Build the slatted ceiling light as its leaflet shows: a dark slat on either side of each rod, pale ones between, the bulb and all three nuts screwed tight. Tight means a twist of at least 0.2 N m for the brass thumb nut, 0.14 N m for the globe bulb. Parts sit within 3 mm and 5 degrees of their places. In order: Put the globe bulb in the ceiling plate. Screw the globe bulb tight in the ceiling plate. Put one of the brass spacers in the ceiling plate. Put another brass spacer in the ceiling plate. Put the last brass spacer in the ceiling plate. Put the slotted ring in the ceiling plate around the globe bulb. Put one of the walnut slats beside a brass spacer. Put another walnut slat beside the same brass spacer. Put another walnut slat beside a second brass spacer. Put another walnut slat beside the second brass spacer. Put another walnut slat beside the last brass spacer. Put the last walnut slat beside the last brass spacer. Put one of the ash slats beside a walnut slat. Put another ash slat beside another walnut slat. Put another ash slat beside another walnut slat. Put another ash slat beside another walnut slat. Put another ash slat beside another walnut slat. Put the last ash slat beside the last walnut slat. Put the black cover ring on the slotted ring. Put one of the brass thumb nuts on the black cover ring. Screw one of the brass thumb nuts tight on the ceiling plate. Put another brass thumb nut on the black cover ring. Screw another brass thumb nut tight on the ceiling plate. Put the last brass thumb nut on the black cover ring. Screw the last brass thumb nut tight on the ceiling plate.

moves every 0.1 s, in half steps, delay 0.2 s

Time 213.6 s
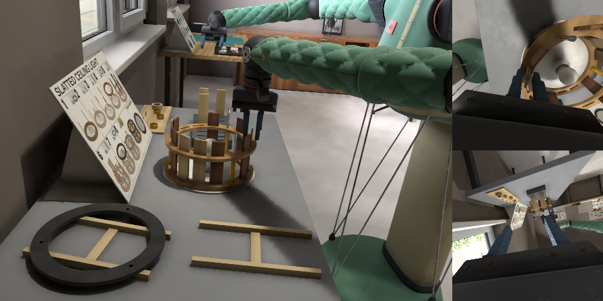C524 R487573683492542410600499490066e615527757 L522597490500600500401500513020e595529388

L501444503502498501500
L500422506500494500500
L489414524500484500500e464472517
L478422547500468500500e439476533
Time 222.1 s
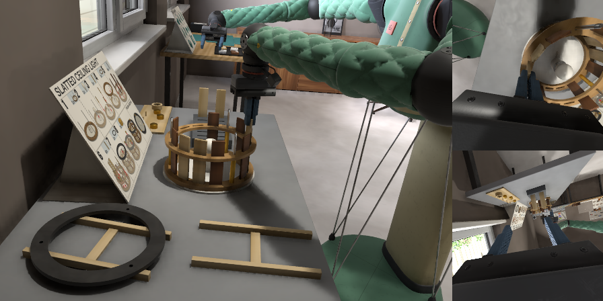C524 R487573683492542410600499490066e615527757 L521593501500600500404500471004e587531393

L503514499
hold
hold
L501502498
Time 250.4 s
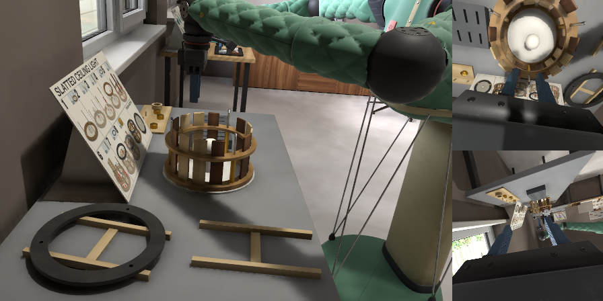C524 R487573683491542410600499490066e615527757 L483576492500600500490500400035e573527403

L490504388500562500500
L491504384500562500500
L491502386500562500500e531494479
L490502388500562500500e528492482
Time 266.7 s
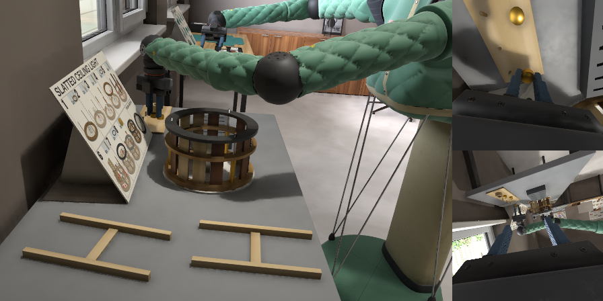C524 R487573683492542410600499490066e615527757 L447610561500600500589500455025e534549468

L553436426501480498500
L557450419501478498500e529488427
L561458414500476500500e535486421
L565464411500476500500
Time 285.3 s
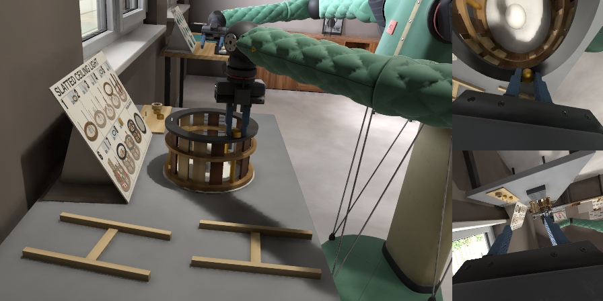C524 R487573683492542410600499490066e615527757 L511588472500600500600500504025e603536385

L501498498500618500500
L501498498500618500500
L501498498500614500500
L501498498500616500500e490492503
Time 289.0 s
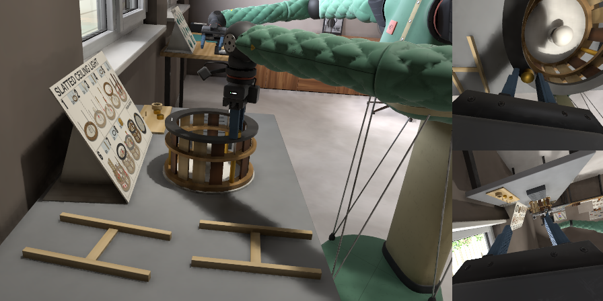C524 R487573683492542410600499490066e615527757 L510588472501600500517500599034e602528384

L503498499500388500500e492504504
L501498498500386500500
L501498498500386500500
L503500499500386500500
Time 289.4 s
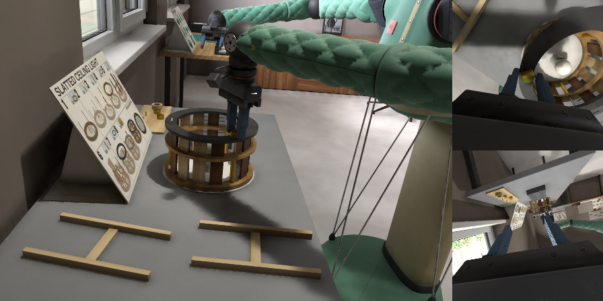C524 R487573683492542410600499490066e615527757 L510588472500600500440500580034e602529384

L503498497500386500500
L503498499500386500500e489506507
L503498499500386500500
L503498499500386500500
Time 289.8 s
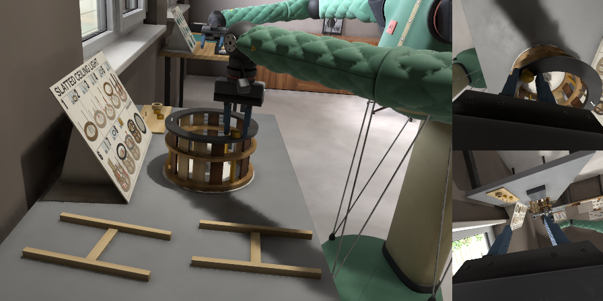C524 R487573683492542410600499490066e615527757 L510588472500600500401500511034e602531385

L501498498500386500500
L503498499500386500500e489506507
L503498499500386500500
L501496498500388500500
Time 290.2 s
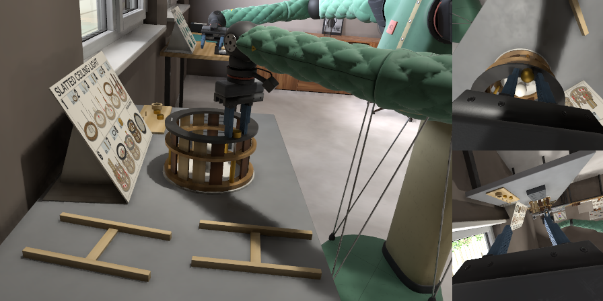C524 R487573683492542410600499490066e615527757 L510588472500600500425500434034e602532385

L503498499500386500500
L503498499500386500500e489506507
L503500499500388500500
L501498498500384500500
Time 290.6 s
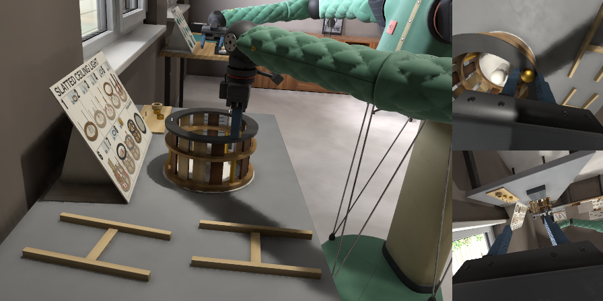C524 R487573683492542410600499490066e615527757 L510588472500600500497500400034e603534385

L503498497500388500500
L503498499500388500500e492508505
L503498499500388500500
L503498499500384500500
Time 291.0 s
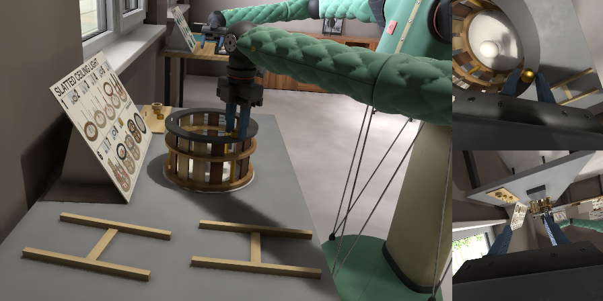C524 R487573683492542410600499490066e615527757 L510588472500600500571500429034e603535385

L503498499500388500500
L501498498500386500500e492510505
L501498498498394499500
L503498497498432499500
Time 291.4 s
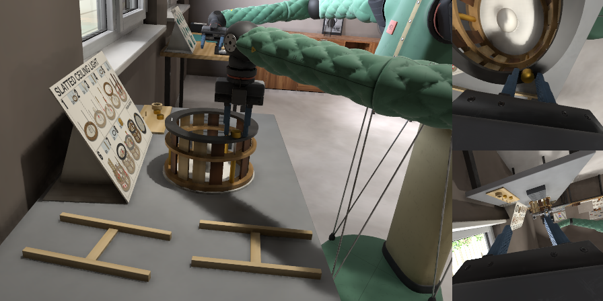C524 R487573683492542410600499490066e615527757 L510588472500600500600500505034e603536385

L503498499499474502500
hold
L503498499500500500466
hold
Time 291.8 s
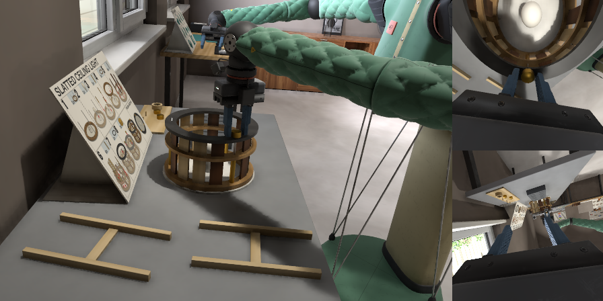C524 R487573683492542410600499490066e615527757 L510588472500600500590500544034e603537385

hold
hold
L501498498502508501500
L501498498502546501500
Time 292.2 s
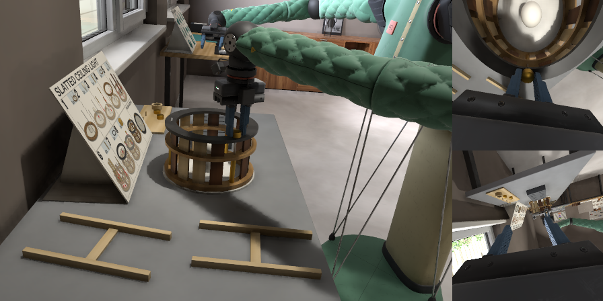C524 R487573683492542410600499490066e615527757 L510588472500600500590500544025e603537385

L501498498500588500500e490494503
L501498498500610500500
L501498498500614500500
L501498498500614500500
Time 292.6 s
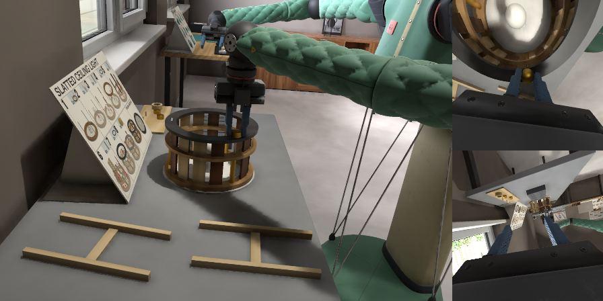C524 R487573683492542410600499490066e615527757 L511588472500600500600500503025e603536385

L501498498502614501500e493494502
L501498498502616501500
L501498498500616500500
L501498498500612500500
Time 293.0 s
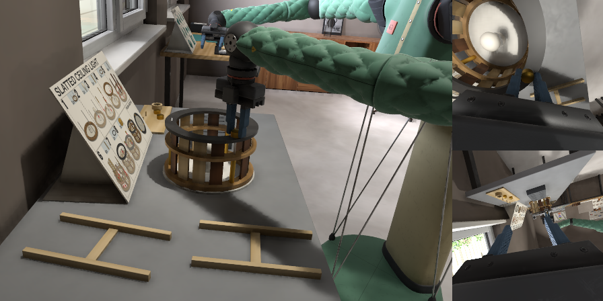C524 R487573683492542410600499490066e614527757 L511588472500600500571500429025e603535385

L501498498500612500500e490494503
L501498498500614500500
L501498498502616501500
L500498500502616501500e490496505
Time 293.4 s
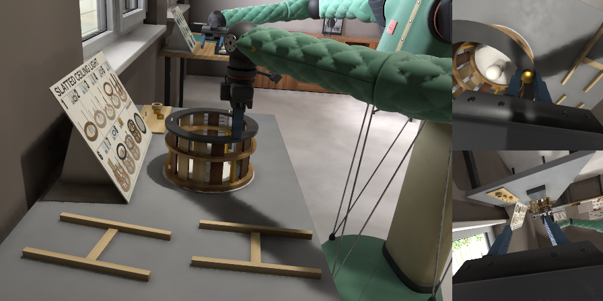C524 R487573683492542410600499490066e614527757 L511588472500600500497500400025e602534385

L500498500502612501500
L500498500502612501500
L500498500502614501500
L500498500500614500500e488494504
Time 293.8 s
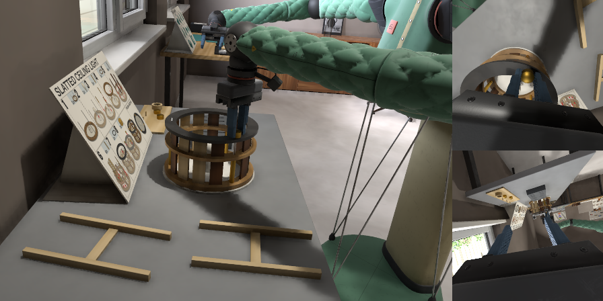C524 R487573683492542410600499490066e614527757 L511588472500600500424500435025e602532385

L500498500500616500500
L500498500501616498500
L502498501503614499500
L502498501503614499500e493494502
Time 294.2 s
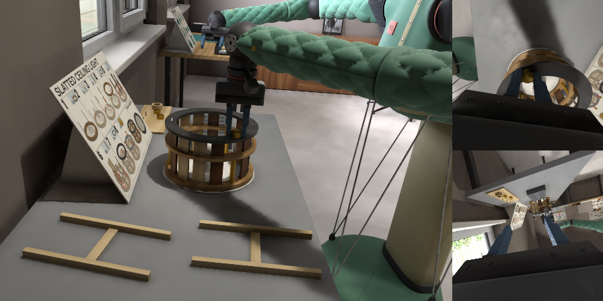C524 R487573683492542410600499490066e614527757 L511589472500600499401500511025e602531385

L502498501502614501500
L502498501502616501500
L503496499502614501500
L503496499502614501500e490494505
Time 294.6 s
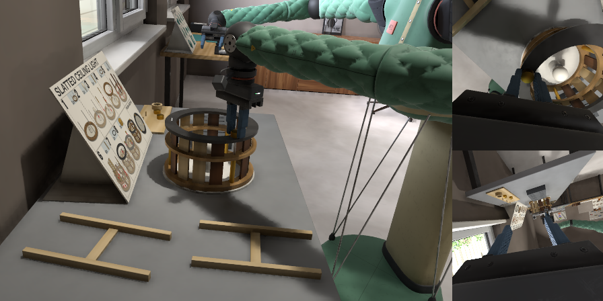C524 R487573683492542410600499490066e615527757 L510589472500600500441500581025e602530384

L503496499502616501500
L503496499502614501500
L503496499502604501500
L503496499502568501500
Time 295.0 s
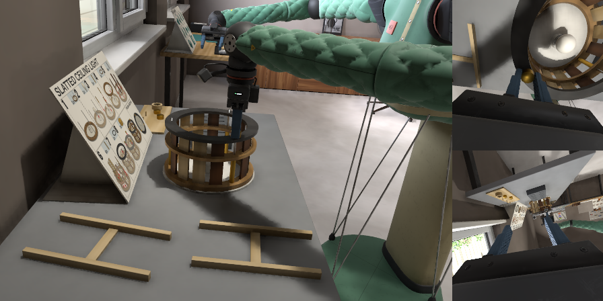C524 R487573683492542410600499490066e615527757 L510589472500600499519500598025e602528384

L503496499502528501500
hold
hold
L503496499501500498510
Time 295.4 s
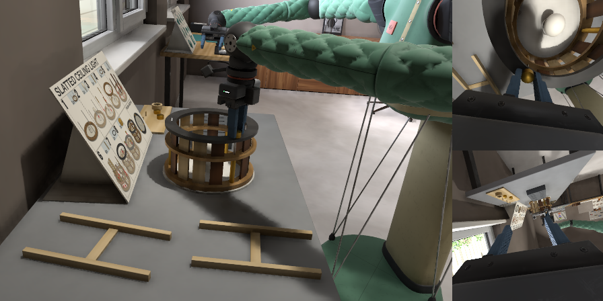C524 R487573683492542410600499490066e615527757 L510589472500600500556501583025e602529384

L503496499501500498509
hold
hold
L501500498500492500500e487498506
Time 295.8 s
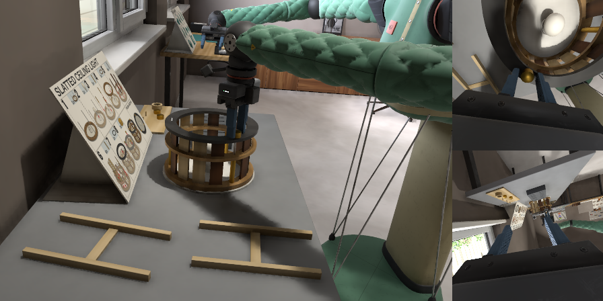C524 R487573683492542410600499490066e615527757 L510588472500600500556500583034e602528384

L501500498500454500500e490500505
L501498498500412500500
L503498499500390500500
L503498499499386502500e495508502
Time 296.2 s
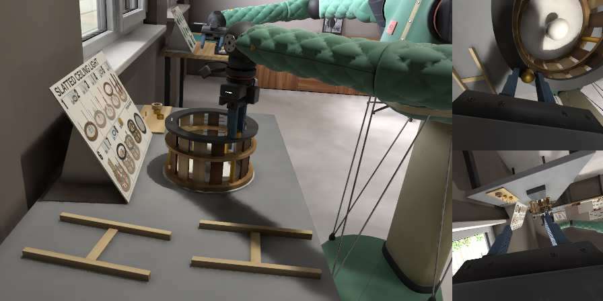C524 R487573683492542410600499490066e615527757 L510588472500600500537500593034e602528384

L503498499499388502500
L503498497500386500500
L503498499500384500500e489508507
L501498498500386500500
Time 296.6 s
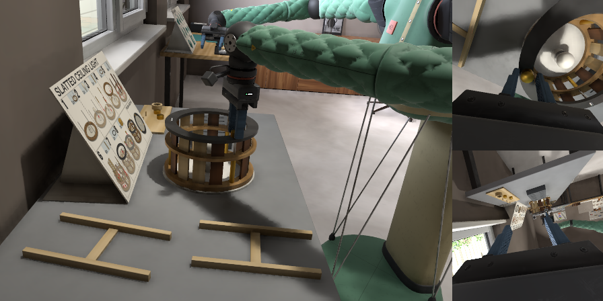C524 R487573683492542410600499490066e615527757 L510588472500600500457500590034e602529384

L503498499500384500500
L503498497500386500500
L503498499500386500500e489506507
L501496498500384500500
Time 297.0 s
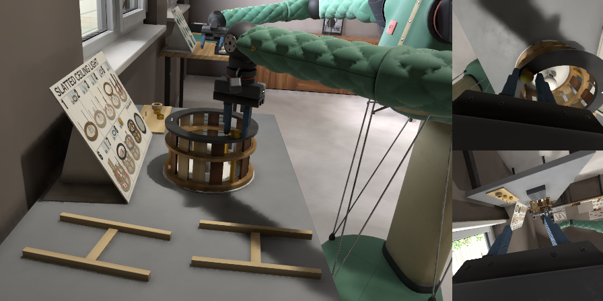C524 R487573683492542410600499490066e615527757 L510589472500600500405500530034e602531384

L503498499500384500500
L503498499500384500500
L503498499500384500500e489506507
L501498498500384500500
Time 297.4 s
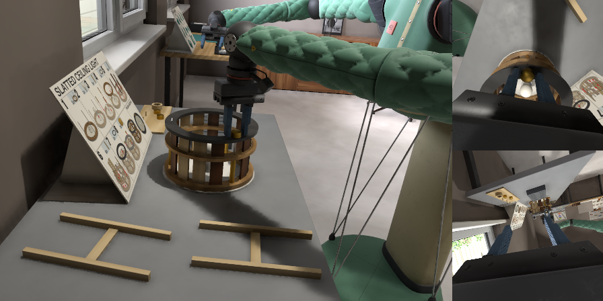C524 R487573683492542410600499490066e615527757 L510588472500600500413500450034e602532385

L501498498500386500500
L503500499500386500500
L503498499500388500500e492508505
L503498499500386500500
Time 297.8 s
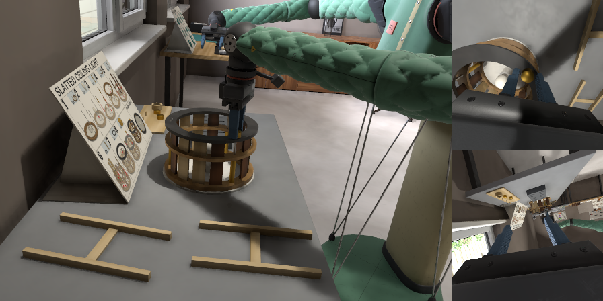C524 R487573683492542410600499490066e615527757 L510588472500600500479500402034e602533385

L503496499500386500500
L503498499500386500500e492510505
L503498499500386500500
L503498499500384500500
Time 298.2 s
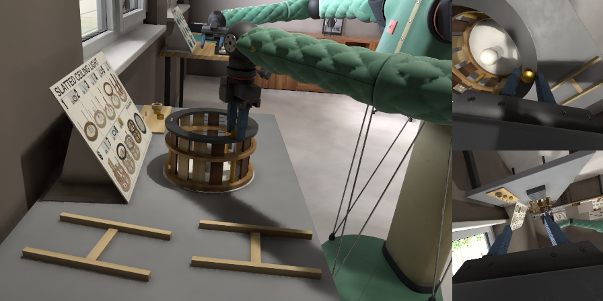C524 R487573683492542410600499490066e615527757 L510588472500600500557500418034e603535385

L503498499500388500500
L501498498500388500500e492508505
L501498496500388500500
L503498497497392501500
